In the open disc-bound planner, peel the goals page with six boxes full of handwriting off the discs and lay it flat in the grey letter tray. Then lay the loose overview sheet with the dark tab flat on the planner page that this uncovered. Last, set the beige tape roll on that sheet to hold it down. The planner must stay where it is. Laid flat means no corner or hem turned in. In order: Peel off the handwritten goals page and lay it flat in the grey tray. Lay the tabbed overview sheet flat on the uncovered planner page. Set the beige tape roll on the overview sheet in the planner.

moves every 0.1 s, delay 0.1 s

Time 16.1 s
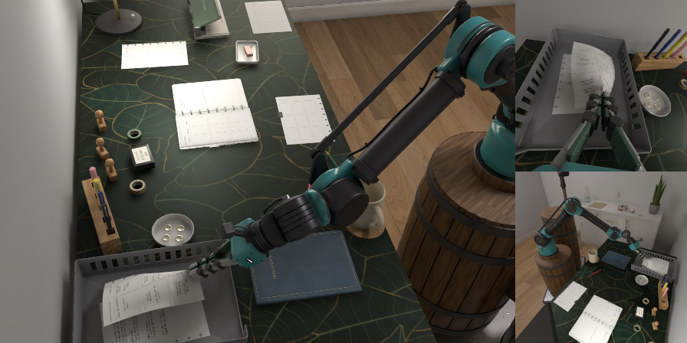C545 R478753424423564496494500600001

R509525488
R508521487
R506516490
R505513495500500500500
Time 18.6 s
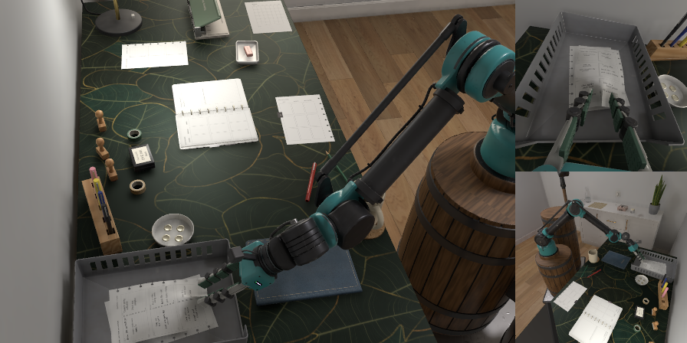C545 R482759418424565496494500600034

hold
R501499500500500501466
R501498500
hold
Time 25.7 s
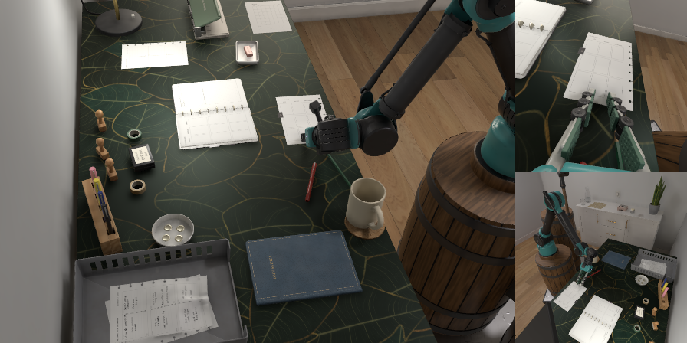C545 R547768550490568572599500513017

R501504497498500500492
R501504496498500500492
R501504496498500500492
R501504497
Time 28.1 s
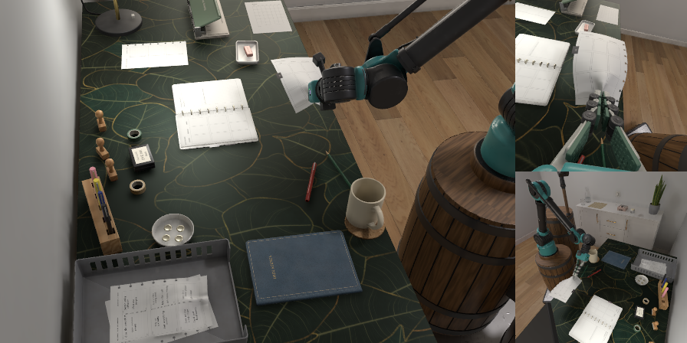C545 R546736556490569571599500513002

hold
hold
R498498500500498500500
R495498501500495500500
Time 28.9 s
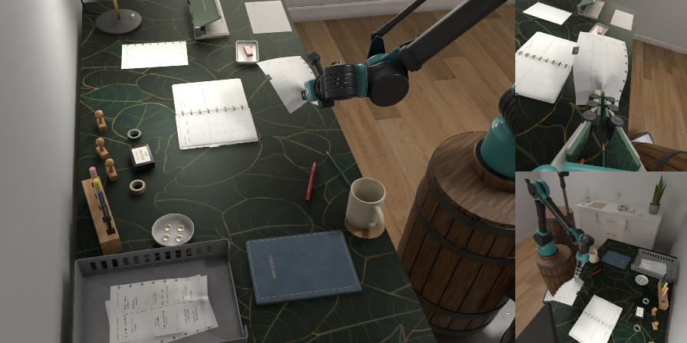C545 R539735557477569568595500533002

R479497504500481501500
R479497504501481501500
R480497504501481501500
R479497505500481501500
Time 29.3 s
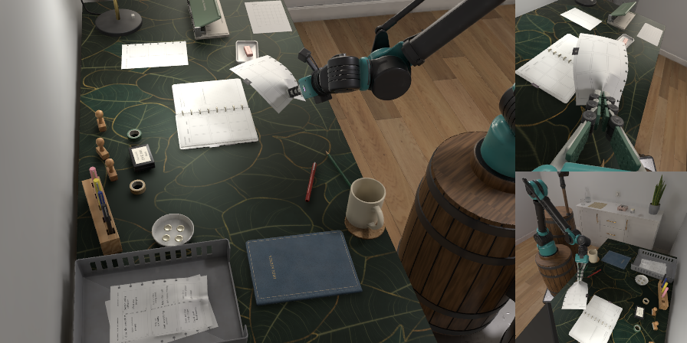C545 R530735559458569560582500557002

R479496505500481501500
R479496504500481501500
R480497504500481501500
R480497504500481501500
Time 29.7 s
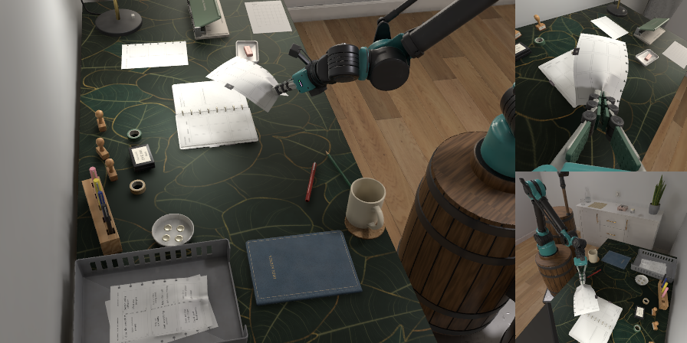C545 R521734561443568546563500578002

R479497504500481501500
R479496504500481501500
R480497505500481501500
R480497504501481501500
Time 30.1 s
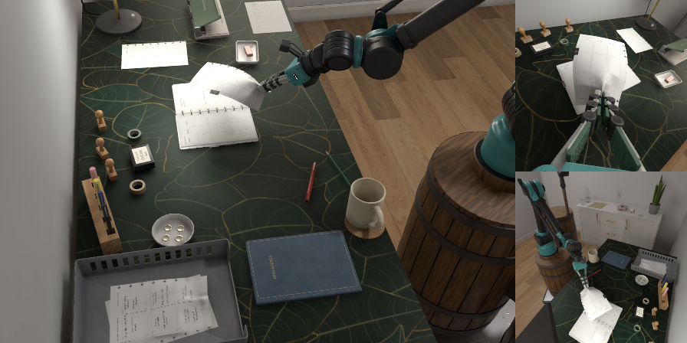C545 R511733563432568528539501592002

R480497504501481501500
R482498504500481501500
R484500504500481501500
R487503503500482501500
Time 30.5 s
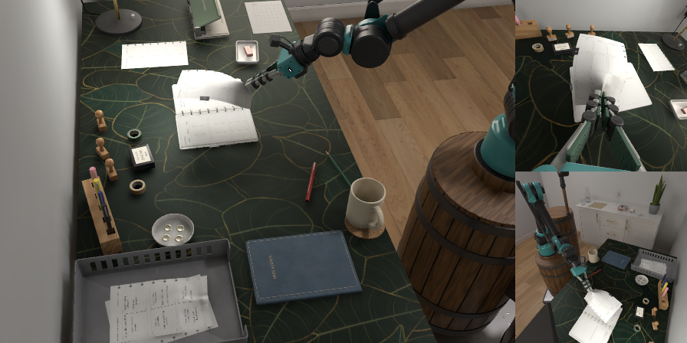C545 R503733565426567509512500599002

R489511503500485501500
R491520504500489500500
R498530504500494500500
R506538502
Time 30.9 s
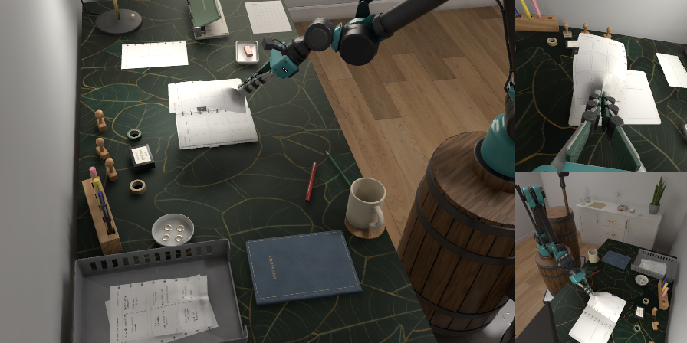C545 R499740567426567497496500600002

R510538502
R510534502
R509529501
R507525501
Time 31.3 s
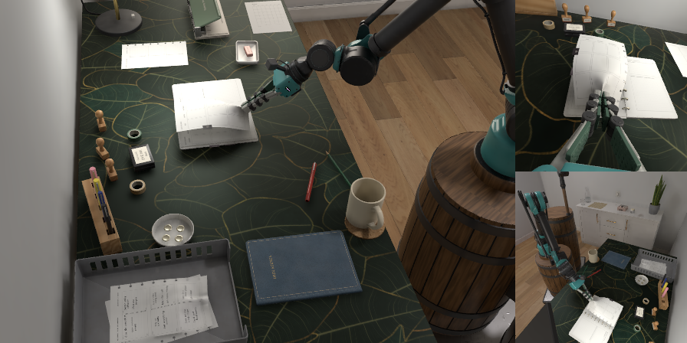C545 R503758568425566496495500600002

R505519501
R503514501
R502511500
R501508500
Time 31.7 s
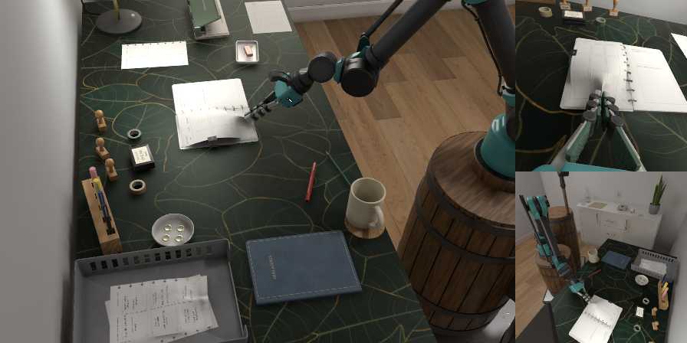C545 R504765568425566496495500600002

R501504500
hold
hold
hold
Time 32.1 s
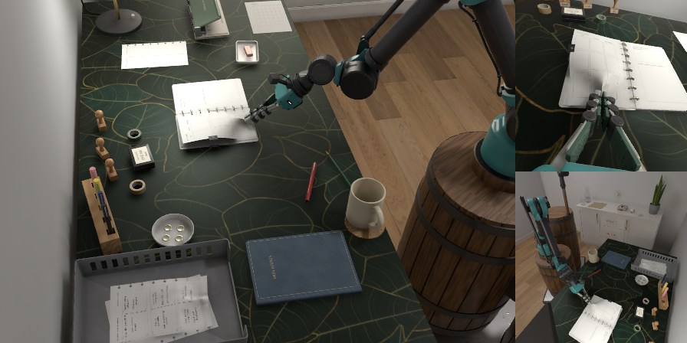C545 R504766568425566496495500600002

R501500500501500499513
R502499500501500499527
R502499500500500500500
hold
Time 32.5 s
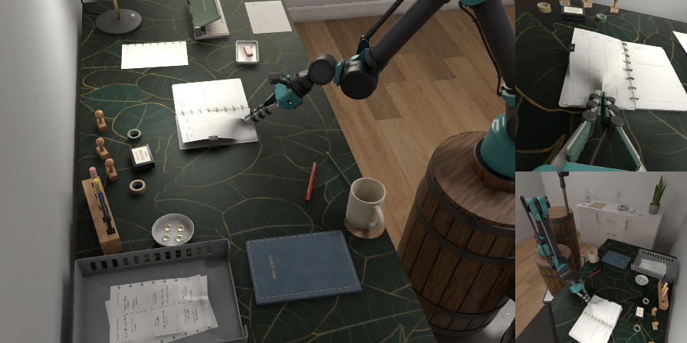C545 R504766568426567496495500600002

hold
hold
hold
R501499499
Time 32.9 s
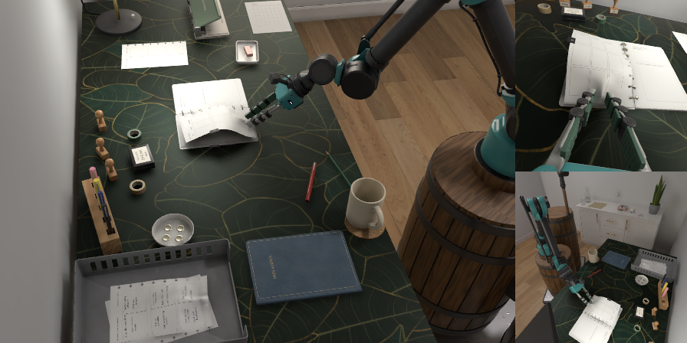C545 R505766568425566496495500600027

R501493499
R500486499
R501479500
R501476500
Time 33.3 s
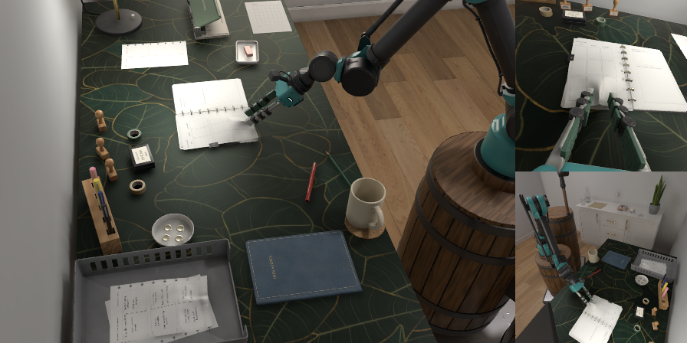C545 R504761568426567496495500600029

R501483500
hold
hold
R501498500500500500471
R501498500
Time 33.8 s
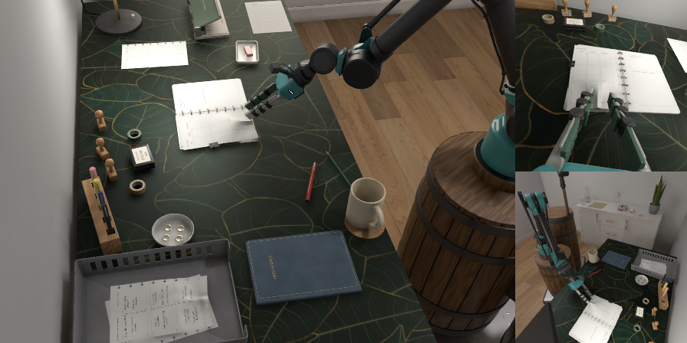C545 R504758568426567496495500600029

hold
hold
hold
hold
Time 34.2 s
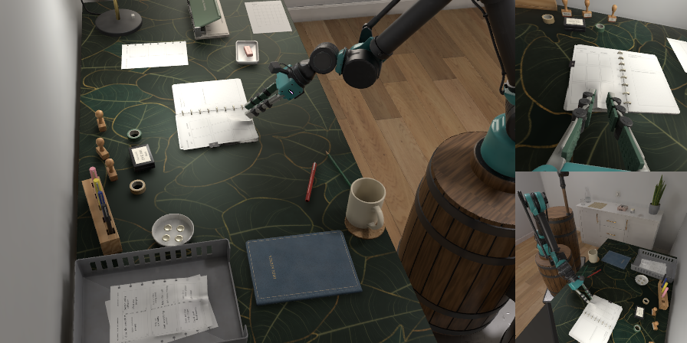C545 R505757568426567496495500600011

hold
hold
R501500500
R501504500
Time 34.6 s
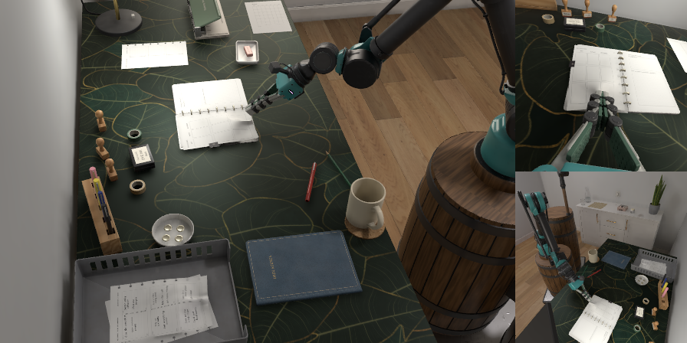C545 R505757568426567496495500600000

R501509500
R501513500
R501514500
R501512500
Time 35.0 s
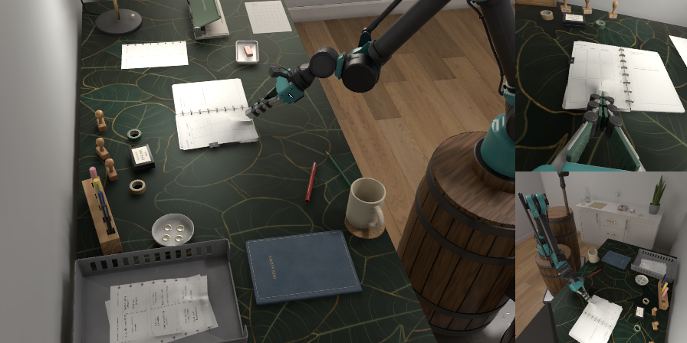C545 R505763568426567496495500600000

R501509500
R501506500
R501503500
hold
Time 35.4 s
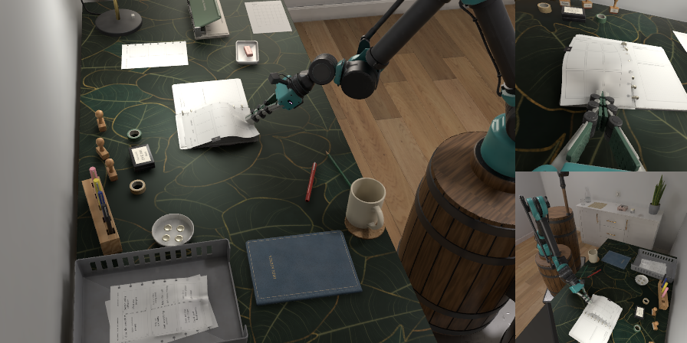C545 R505767568426567496495500600000

hold
hold
hold
hold
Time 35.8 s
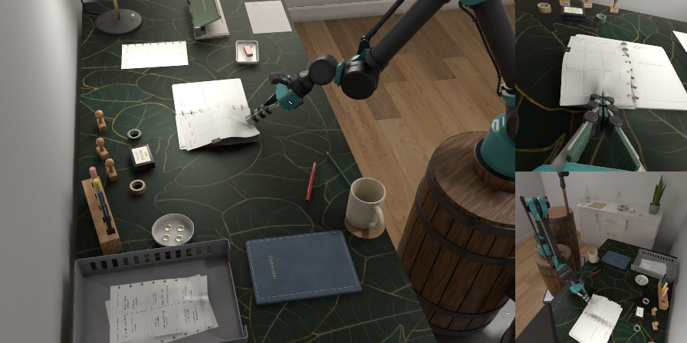C545 R505767568425567496495500600000

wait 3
R501494499
R501485499
R500472498
R496462495500500500510
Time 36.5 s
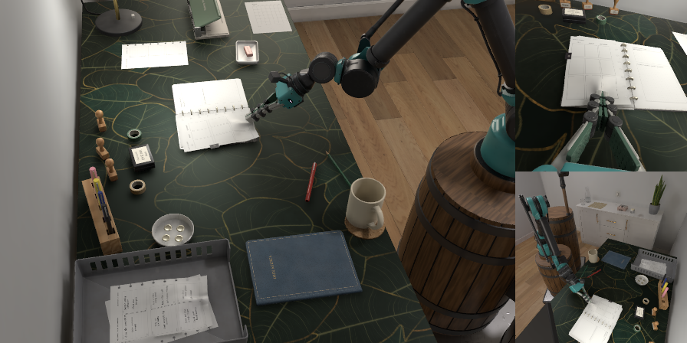C545 R505763568426567496495500600000

R486461485500500501507
R474467475500501501516
R466481467
R462493462500500502521
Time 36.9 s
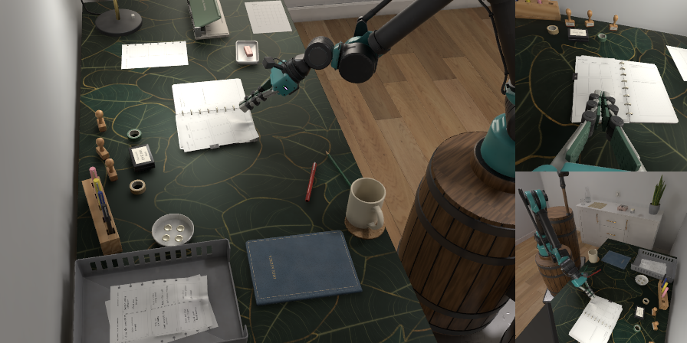C545 R496748560426567497496500600010

R461498461
R462498461500500502531
R461498461
R461498461500500501524
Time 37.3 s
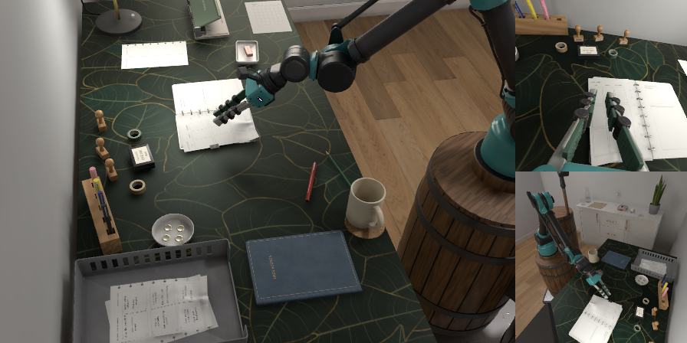C545 R479748543425566497496500600032

R462498461
R462498461500500501515
R462498461
R462499461499501502514
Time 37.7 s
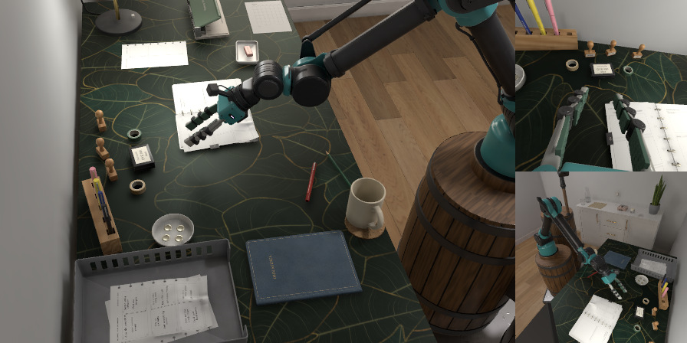C545 R461748526425566497496500600059

R463504462
R464511464
R469518469
R474522474
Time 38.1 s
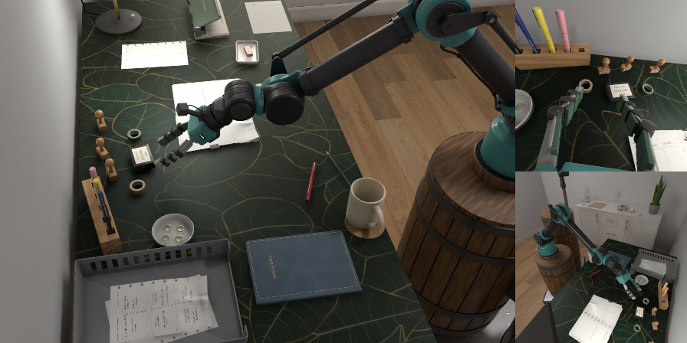C545 R445752510424565498497500600068

R483518482
R490511489500500501500
R497504496
R500500499
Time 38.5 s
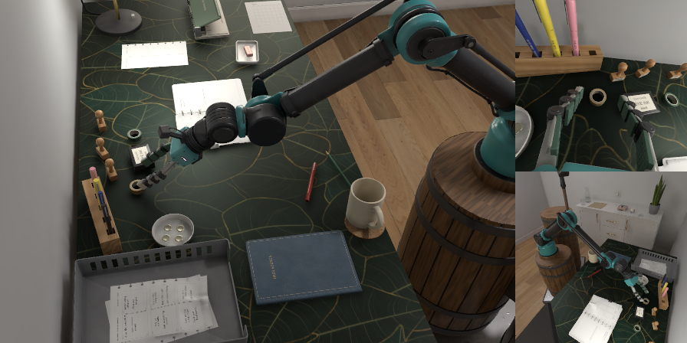C545 R437759503424565498497500600068

hold
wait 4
R501497501
hold
hold
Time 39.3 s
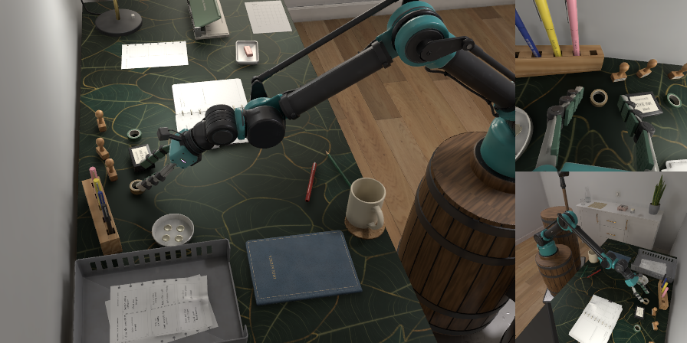C545 R437759504424564498497500600068

hold
R498503500
R494507500
R491511500
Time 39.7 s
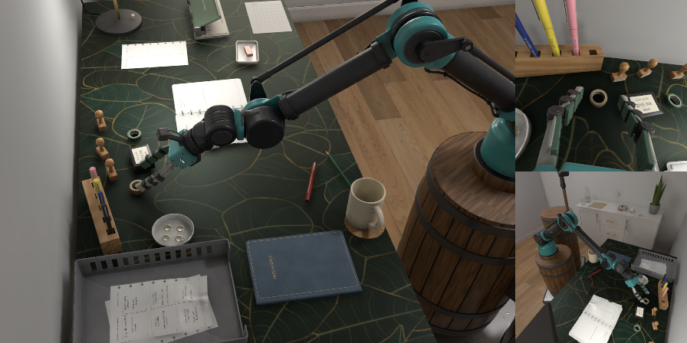C545 R436761504424565498497500600068

R492513499
R494513500
R497510500
hold
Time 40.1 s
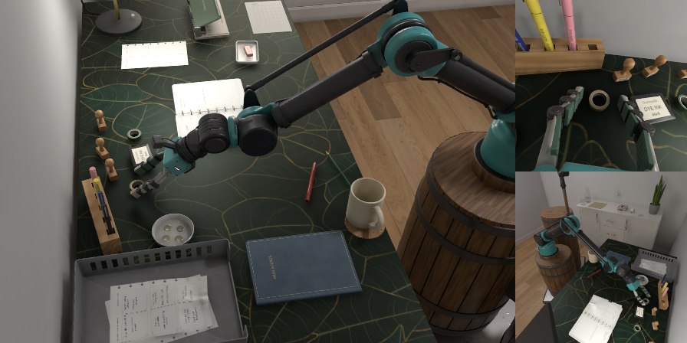C545 R433767503424564498497500600068

R501500500
R501498500500500500465
R501498500
hold
hold
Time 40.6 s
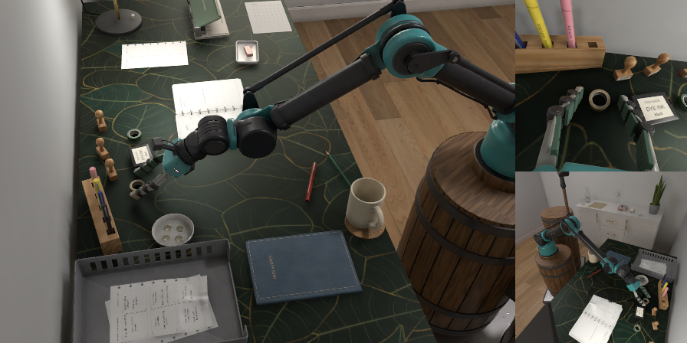C545 R433768503424565498497500600068

hold
hold
hold
hold
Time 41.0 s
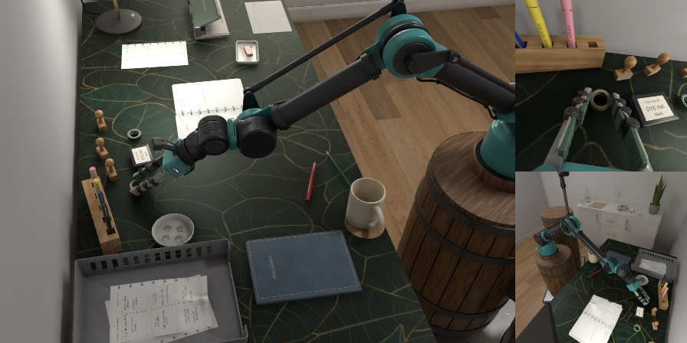C545 R433768503424565498497500600038

hold
R501498500500500500493
R501499500500500500504
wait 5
R501492500
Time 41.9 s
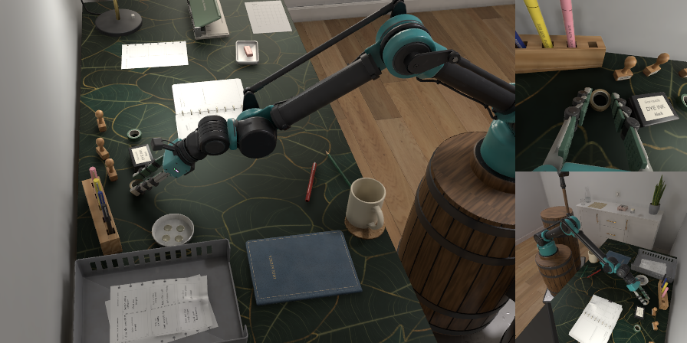C545 R433768503424564498497500600038

R501484500
R502471500
R503460503
R510459512
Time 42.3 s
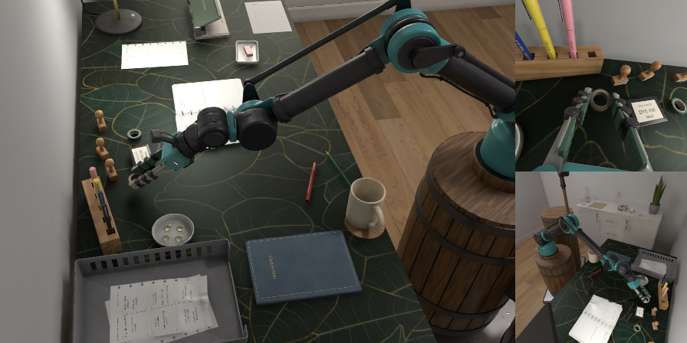C545 R433757504424565498497500600038

R518466522500501501500
R526478533500502501500
R531490541500503500500
R534496545500503500500
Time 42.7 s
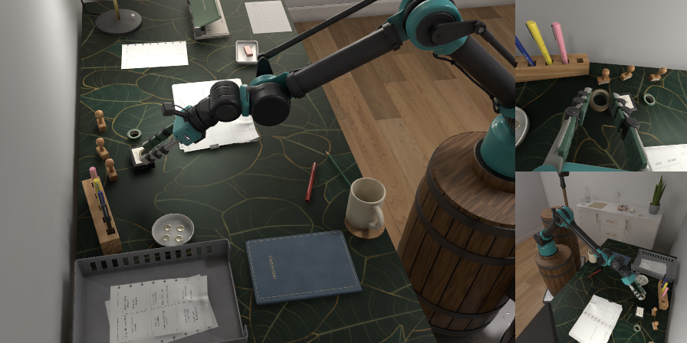C545 R442748515423564499499500600038

R535498544
R535498545500503499500
R535498545500503499500
R535498544500503499500
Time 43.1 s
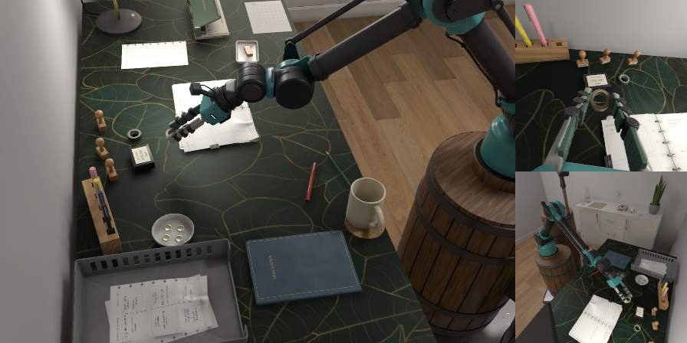C545 R458747536424564502504501600038

R534498545501503499500
R534498544501503499500
R533500542500503499500
R525511533
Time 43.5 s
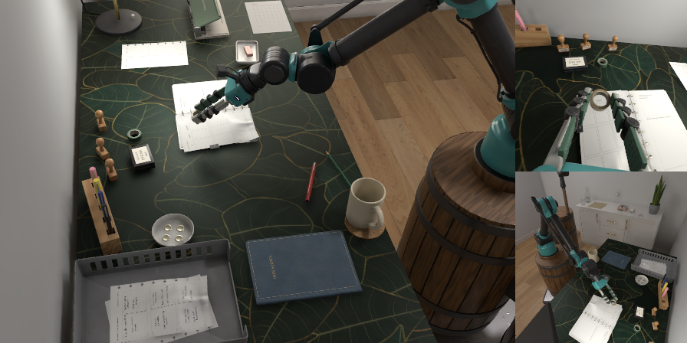C545 R473748555424565505507500600038

R516522521
R508529510501501500500
R503529503
R501523500
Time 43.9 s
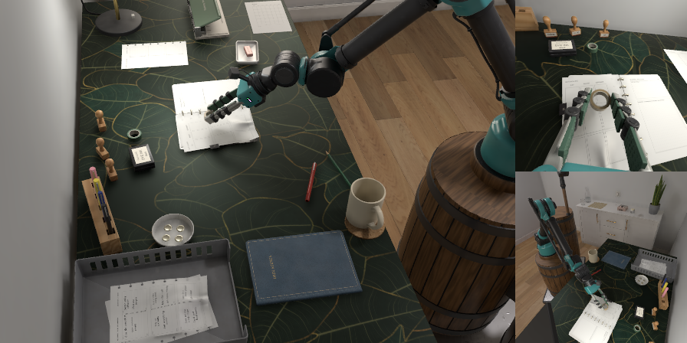C545 R477758561424565507509500600038

R501515500
R501510500
R501507500
R501503500
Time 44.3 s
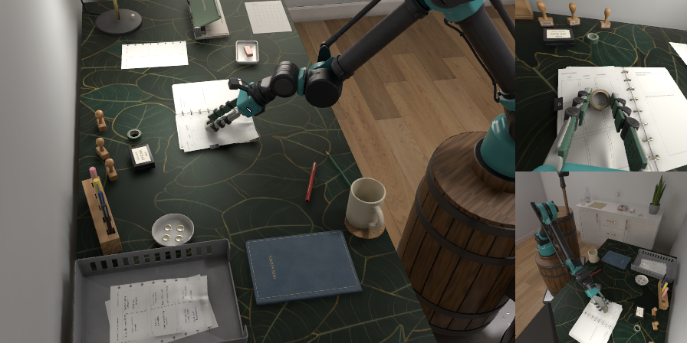C545 R477765561424565507509500600038

hold
hold
hold
hold
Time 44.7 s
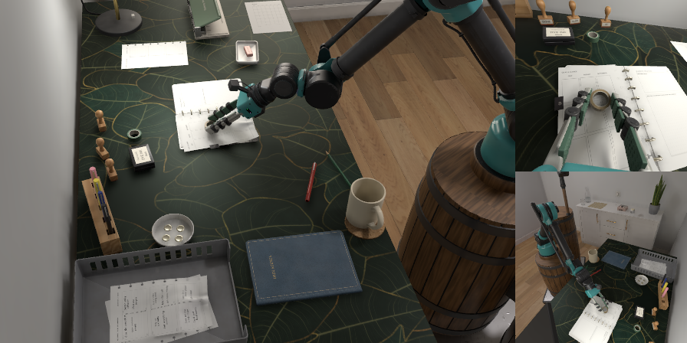C545 R477766561424565507509500600038

R501498500500500500524
hold
hold
hold
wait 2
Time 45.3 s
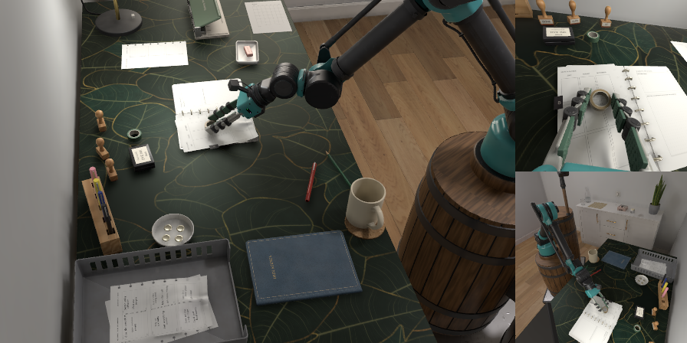C545 R477766561424565507509500600051

hold
hold
hold
R503494500
R505488500
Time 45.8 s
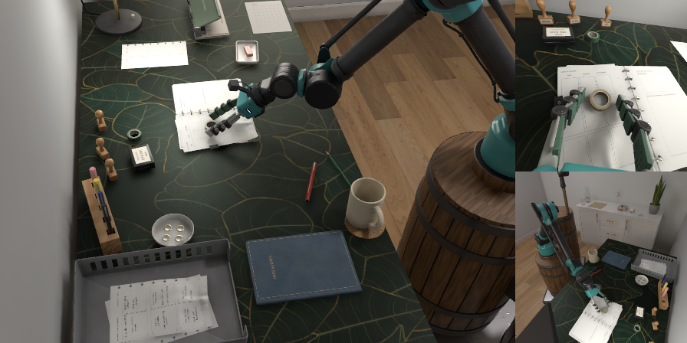C545 R477766561424565507509500600062

R508480499
R512473499500500500514
R520468499
R526466498500500500528
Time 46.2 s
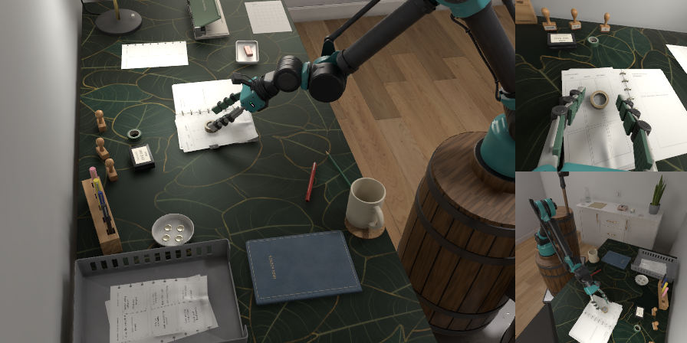C545 R481757561425565507509500600062

R531464497
R533462497500500501527
R533464498
R529469498500500500505
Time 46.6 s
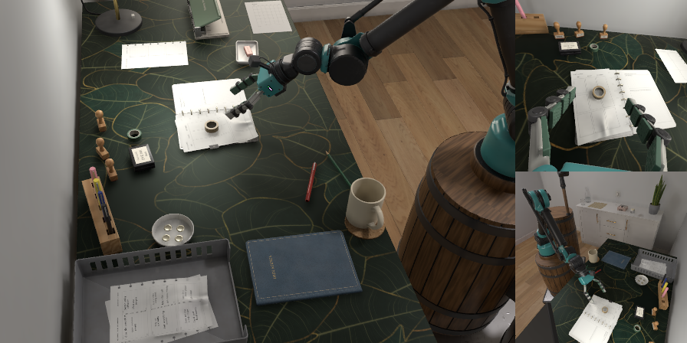C545 R493743560425565507509500600100

R520478498
R512486499
R506493500500500501500
R503496500
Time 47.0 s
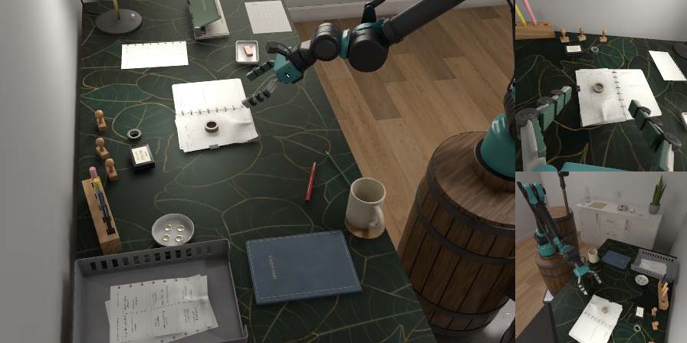C545 R502733559425566507509500600105

hold
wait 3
R500499499
hold
hold
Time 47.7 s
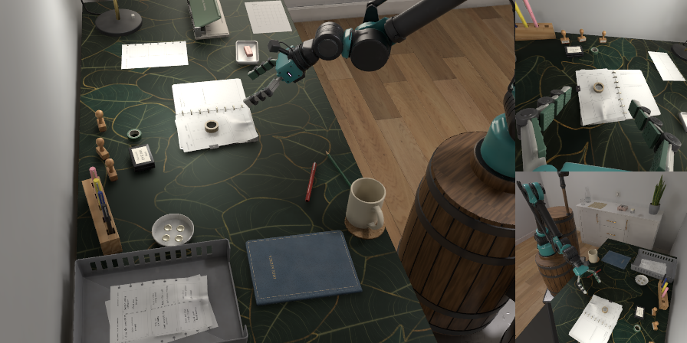C545 R502733559424565507509500600105

hold
hold
hold
hold
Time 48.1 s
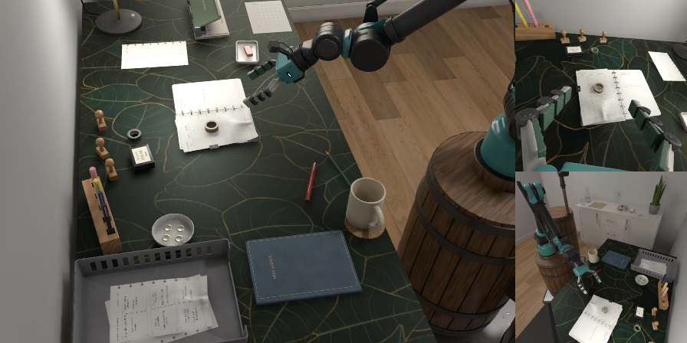C545 R502733559424565507509500600105

hold
hold
hold
hold
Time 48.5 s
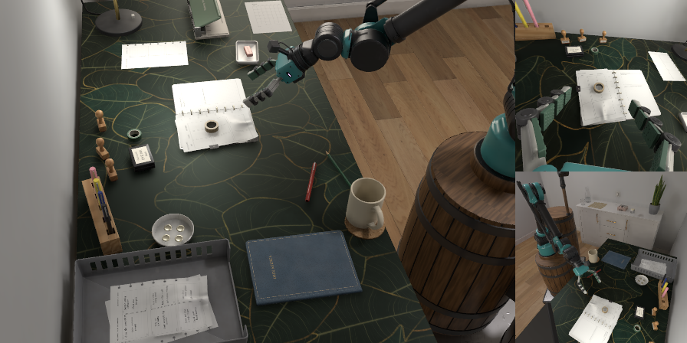C545 R502733559424565507509500600105

done
